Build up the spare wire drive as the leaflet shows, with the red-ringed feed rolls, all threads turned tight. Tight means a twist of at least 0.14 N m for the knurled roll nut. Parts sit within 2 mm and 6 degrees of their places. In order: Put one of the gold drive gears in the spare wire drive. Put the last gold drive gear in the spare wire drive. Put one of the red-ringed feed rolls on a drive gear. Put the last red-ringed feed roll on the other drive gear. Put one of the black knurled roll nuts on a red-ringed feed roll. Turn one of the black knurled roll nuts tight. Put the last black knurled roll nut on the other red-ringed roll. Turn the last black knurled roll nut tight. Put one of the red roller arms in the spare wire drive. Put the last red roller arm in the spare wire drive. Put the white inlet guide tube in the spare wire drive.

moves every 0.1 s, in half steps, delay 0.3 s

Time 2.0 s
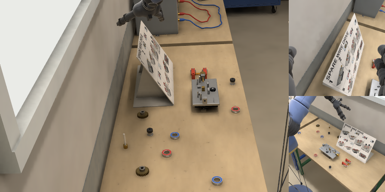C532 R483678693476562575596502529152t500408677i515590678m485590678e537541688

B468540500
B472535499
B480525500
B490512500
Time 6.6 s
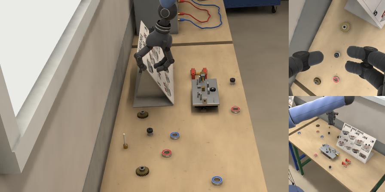C532 R488722656472596501589525538035t500468659i515526660m485526660e557587737

R460552496504496483500t500502500i500499500m500499500
R464552500504498483500
R470550502503498484500i500501500m500501500
R478546505501498486500e476540450
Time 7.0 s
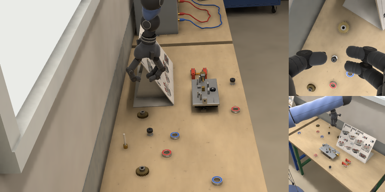C532 R479734655486599503591512541032t500470659i515524660m485524660e550595726

R487546510501500486500t500501500e479536452
R496544515502500488500e485538465
R502544517502500488500e487542474
R502540520502500488500
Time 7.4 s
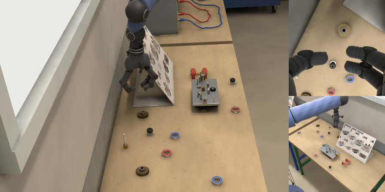C532 R474745657498600504591500541030t500473659i515525660m485525660e545602716

R502540520500500490500e493564489
R503542518501500493500e497568495
R505538519501500496500e498548493
R503528512
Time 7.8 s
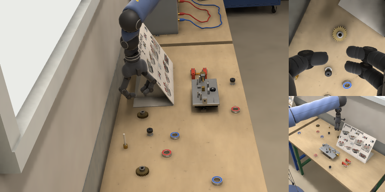C532 R474754661507600504591492542030t500473659i515525660m485525660e544611713

R502524510
R502516507
R503510505
hold
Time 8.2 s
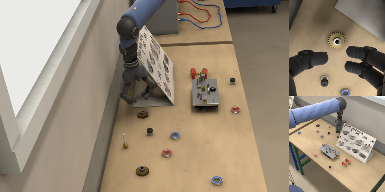C532 R475762665509599504590490542030t500473659i515525660m485525660e544617713

hold
hold
hold
hold
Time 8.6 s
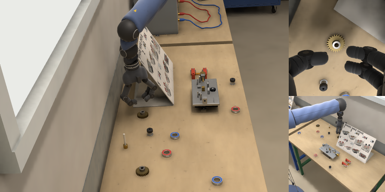C532 R475764666509599504590490542030t500473659i515525660m485525660e544619713

R504496498
R505494497
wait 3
R504506498
R503518500
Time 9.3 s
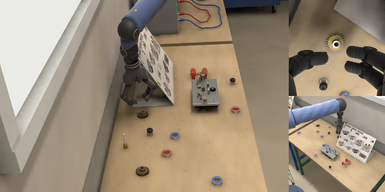C532 R475763665509599505590490542030t500473659i515525660m485525660e544618713

R503534503500502500500
R502542504
R503544503
R504538501500500500500
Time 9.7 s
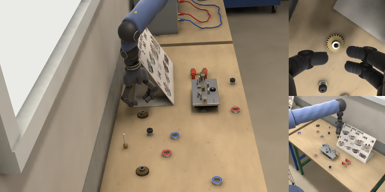C532 R475767666509599504591490541030t500473659i515525660m485525660e544621712

R503530500
R504526498
R501516498
R501508498
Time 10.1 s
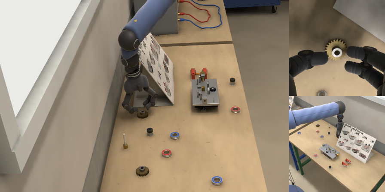C532 R475776667510599504591489541030t500473659i515525660m485525660e544627710

hold
hold
hold
R504500498t500504500i500496500m500496500
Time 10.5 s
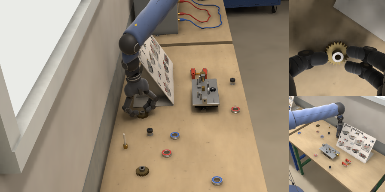C532 R475779667510599504591489541030t500473659i515525660m485525660e544630709

R504504498t500505500i500495500m500495500
R504504498
R501502498t500503500i500495500m500495500
Rt500503500i500495500m500495500
Ri500495500m500495500
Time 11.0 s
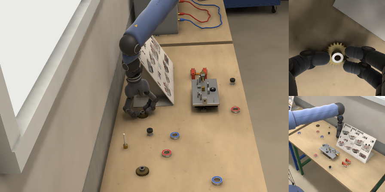C532 R476780667510599504591489541022t500477659i515522660m485522660e544630709

Rt500503500i500495500m500495500
Rt500503500i500495500m500495500
Rt500499500i500500501m500499500
Rt500502498i500498498m500498498
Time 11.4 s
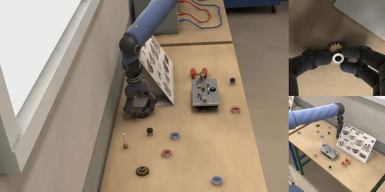C532 R475780667510599504591490541012t500481659i515515660m485516660e544631709

Rt500507496i500495497m500495497
R503496497t500510494i500493495m500492495
Rt500509495i500494497m500492496
R504492498t500510495i500492496m500491496
R503490500i500492497
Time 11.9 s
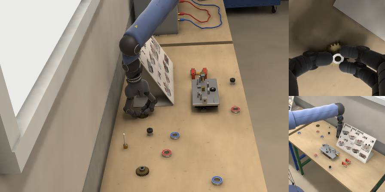C532 R475781667510599504591489541010t500482658i515514659m485515659e544631709

R501490498
R503488497i500492496
R504484498
R512472494t500508496i500493496m500492496
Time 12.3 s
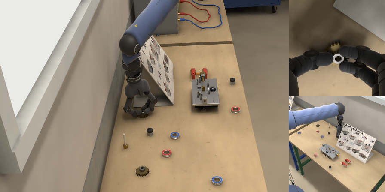C532 R475780667510599504591489541009t500482658i515514660m485515660e544630709

R523460488500502500500t500507497i500494497m500493497
R540446479500506500500t500508496i500493496m500492496
R559440471500508500500t500509495i500492496m500491495
R578438460500510500500e510464536
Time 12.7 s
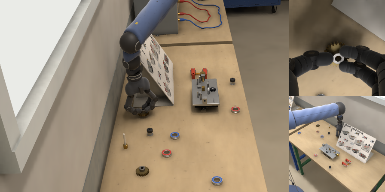C532 R478775665509599504591490540009t500482658i515514660m485515660e544626712

R589438456500512497500t500510495i500491496m500490495e512462533
R599448456500512497500
R604458460500514497500
R612474472500516497500
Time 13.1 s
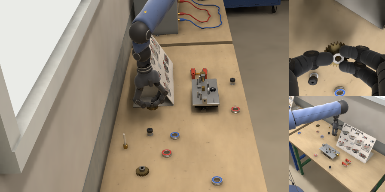C532 R490765659509600504593491535009t500482658i515514660m485515660e546620719

R613480483500518497500
R614486505500518497500e527504555
R611488522500520497500e534498563
R603488547500520497500
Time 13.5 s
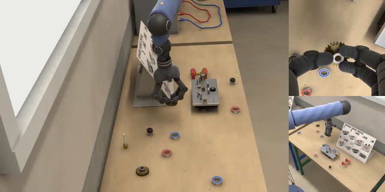C532 R514757652509600502597491523009t500482658i515513660m485514660e551616731

R591486565500518497500
R578490585500518497500
R566492597500516497500
R556494606501516498500e576492594
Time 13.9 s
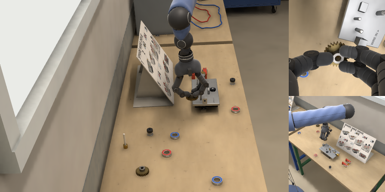C532 R536755661509600501599491510009t500482658i515513660m485514660e560615747

R547494604501514498500
R539492595501512498500
R532494582501510498500
R522496556501506498500
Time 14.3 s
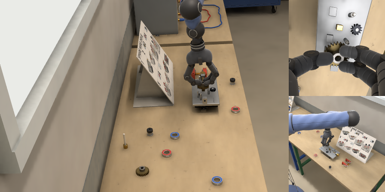C532 R547754679509600500600491499009t500482658i515513660m485514660e572615762

R514496534501504498500
R507496513
R503496503
hold
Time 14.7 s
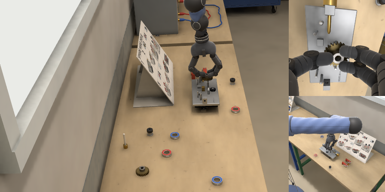C532 R553754695510599499599490494009t500482658i515513660m485514660e587614776

hold
R503502497e497498497
R503508497500500497500
R503514497501500496500
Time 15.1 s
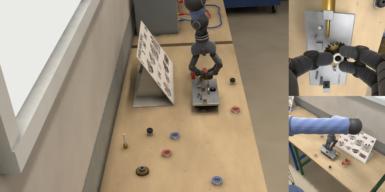C532 R553754696511599499599489493009t500482658i515513660m485514660e588614778

R504518495501502496500
R503516497
R503514497501500498500
R504512498
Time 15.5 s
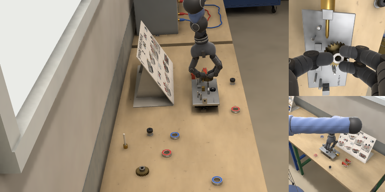C532 R553756696513599499599487493009t500482658i515513660m485514660e587614776

R503508497
hold
hold
hold
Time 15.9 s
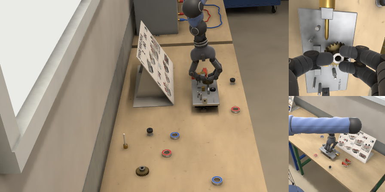C532 R553760696514599500599486492009t500482658i515513660m485514660e585617775

R503500500t500510495i500491494
R503504500
R503504497
R503504497
R503508497
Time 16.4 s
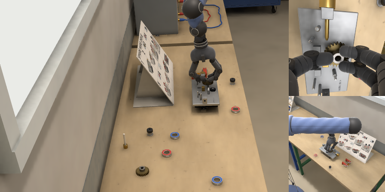C532 R553761696514599500599486492009t500482658i515513660m485514660e585617775

R501512498
R501514498
R503514497
R503510497
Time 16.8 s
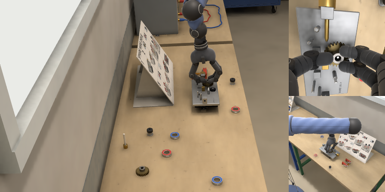C532 R553763696514599500599486492009t500482658i515513660m485514660e584619774

R501506498
hold
hold
hold
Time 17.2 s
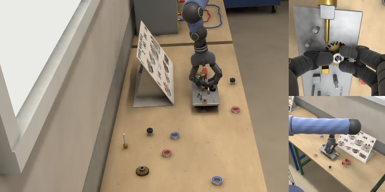C532 R553766696514599500599486492009t500482658i515513660m485514660e584621773

Rt500505498i500495497m500495497
Rt500500499i500499500m500499500
Rt500498500i500502500m500502500
Rt500497500i500503500m500503500
Rt500496500i500504500m500504500
Rt500495500i500507500m500506500
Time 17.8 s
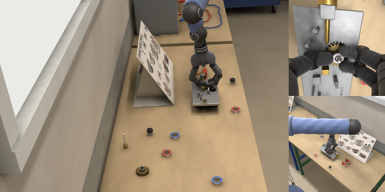C532 R553767696514599500599486492010t500482658i515514660m485515661e584621773

Rt500497500i500507500
Rt500499500i500504499
Rm500501499
hold
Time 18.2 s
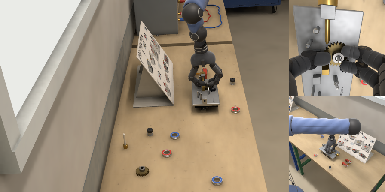C532 R553766696514599500599486492020t500477658i515519660m485520661e584621773

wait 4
R504492498t500497501i500503501m500503501
R504484498t500496501
R501474498t500497500m500503500e507482508
R501464498i500501500
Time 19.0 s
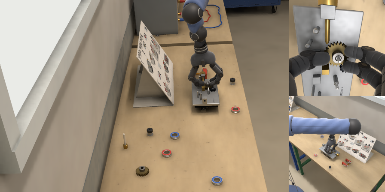C532 R553766696514599500599486492024t500476659i515522660m485522660e584620774

R499454494
R499452489499500502500
R489456476491502508500
R478466457483502517500
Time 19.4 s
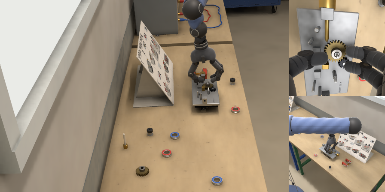C532 R553760696514599500599486492029t500473659i515525660m485525660e585616775

R464480436476502527500
R454490414469502532500e532520523
R444496401467502535500
R440498393466502536500
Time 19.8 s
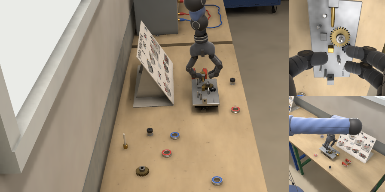C532 R548753687502599489600497492029t500473659i515525660m485525660e590616779

R440502393464502535500
R439502394465502534500e512554504
R439502394471502533500e493552489
R438502392476502530500e476554473
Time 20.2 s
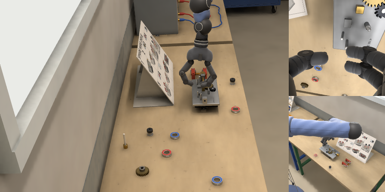C532 R535753665480592468598518489029t500473659i515525660m485525660e592623780

R440504390484504523500e455550454
R438504389491504518500e439542438
R438502386498502512500e424534419
R436502387505502507500
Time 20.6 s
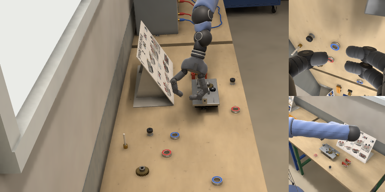C532 R521754643463581455593534484029t500473659i515525660m485525660e585633773

R440500393510502500500e416520394
R443498398516504493500
R447498403520502485500
R447496406521500481500
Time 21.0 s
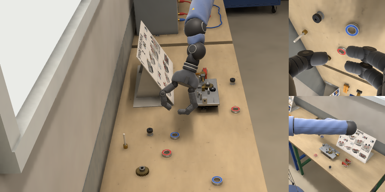C532 R507755621459580457591538484029t500473659i515525660m485525660e568638754

R450498412522500476500
R450496416521500473500
R451500417521498473500e439478336
R453502418520498475500
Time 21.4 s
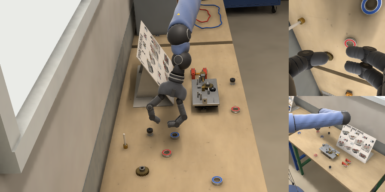C532 R495756602470590468595527488029t500473659i515525660m485525660e550635725

R458508425519498477500
R461516433519500477500
R465518438519500479500
R472520449517500483500
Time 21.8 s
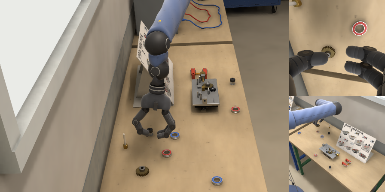C532 R485757586489597481599510492029t500473659i515525660m485525660e540632693

R479524460515498484500
R479526465517498485500
R483522463514500488500
R487520469511500493500
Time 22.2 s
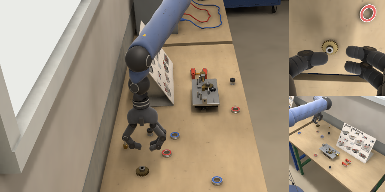C532 R479762576504600492600496493029t500473659i515525660m485525660e538634662

R491514482
R498506493
R502500501
hold
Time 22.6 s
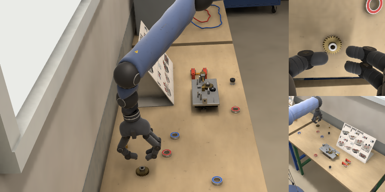C532 R476767570511599499599489493029t500473659i515525660m485525660e542639639

hold
R501498498500500500500
hold
R503508500
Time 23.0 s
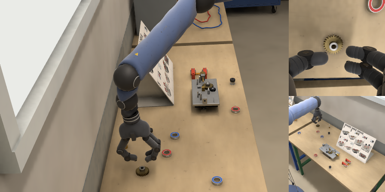C532 R476767570510599499599490493029t500473659i515525660m485525660e542639639

R500520503502498501500
R499532504502496501500
R499538502500496500500
R502538501
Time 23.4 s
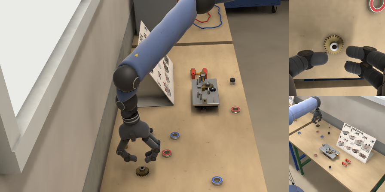C532 R475770571510599499599490493029t500473659i515525660m485525660e543641637

R503532500
R503520500502500501500
R504512501
hold
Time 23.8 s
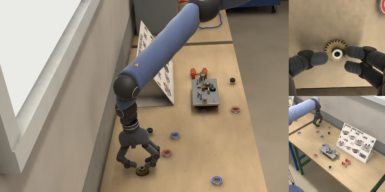C532 R474777571511599499599489495029t500473659i515525660m485525660e545645633

hold
hold
hold
R506498499
hold
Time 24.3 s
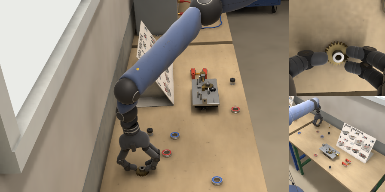C532 R474779571511599500599489495029t500473659i515525660m485525660e546648630

R506498502
hold
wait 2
R506500499t500506500i500495500m500495500
R507502498
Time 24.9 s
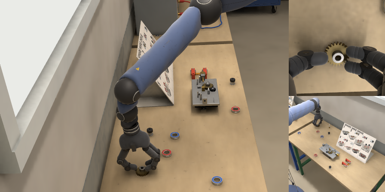C532 R474779571511599500599489495029t500473659i515525660m485525660e546648631

R507502498i500495500m500495500
R504502501t500503500i500495500m500495500
R504500501t500502500i500495500m500495500
Rt500502500i500495500m500495500
Rt500503500i500495500m500495500
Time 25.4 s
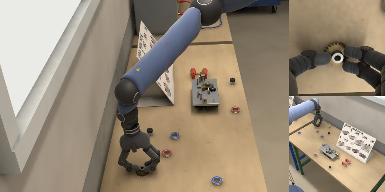C532 R475780571511599500599489495019t500479659i515520660m485520660e547649630

Rt500498500i500495500m500499500
Rt500501499i500499499m500499499
Rt500505497i500496497m500496497
Rt500509495i500495496m500493496
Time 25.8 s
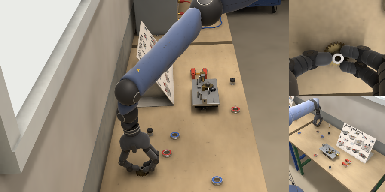C532 R475780571511599500599489495012t500480659i515514661m485516660e547649630

R504496501t500507497i500496498m500495498
R504494501t500507497i500495498m500494498
R504492501m500493498
Rt500508497i500494497m500492497
R504492501i500493497
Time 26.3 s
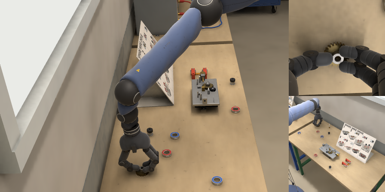C532 R475781571511599500599489495010t500482658i515513659m485515659e547649630

R506488499m500492496
R504480501t500508496m500491496
R511468509t500509495
R517454521m500491495
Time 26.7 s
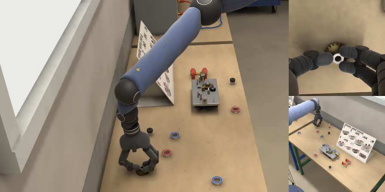C532 R475780571511599500599489495009t500482658i515513660m485515660e546648631

R528438538t500510495i500492496m500490495
R539426554498500499500t500510494m500490494
R550428571e475448626
R560440582e486454630
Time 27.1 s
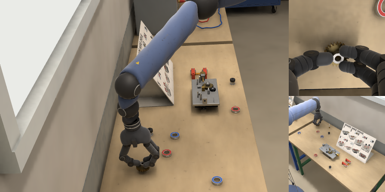C532 R477773574510600500599490495009t500482658i515513660m485515661e541640644

R567458589e494470626
R572474596501502496500e504484623
R574486600e510492621
R574492603e518494622
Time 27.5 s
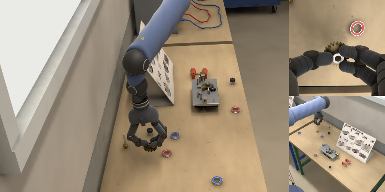C532 R487760589509600499599491495009t500482658i515513660m485515661e538630674

R574494603e523496618
R574494603e527494614
R575494601
R575494601
